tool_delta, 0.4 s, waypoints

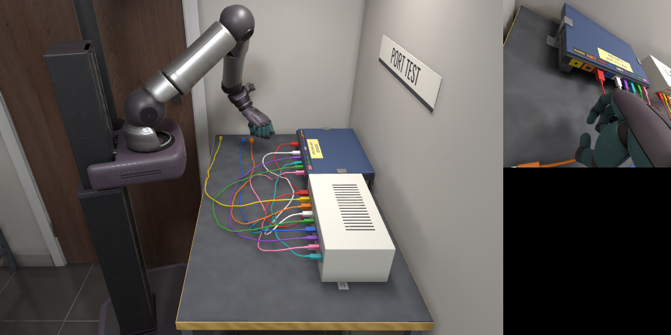R 29 659 1282, 1 100 -1, 87 -1 -49, 6, tips 18 32 106, 18 63 108, 6 43 74, -10 40 66, -21 39 60. Base. Camera 710, -1 52 85, 100 1 0

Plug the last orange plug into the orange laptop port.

R503454522501500441500t500499500i500500500m500500500r500500500l500500500 B500500500
